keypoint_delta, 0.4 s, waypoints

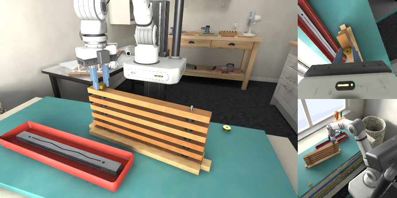R -155 211 521, 0 100 0, 71 0 70, 27. Base. Camera 429, 0 45 89, 100 -1 0

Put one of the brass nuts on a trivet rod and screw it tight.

R501502500475499534522500466
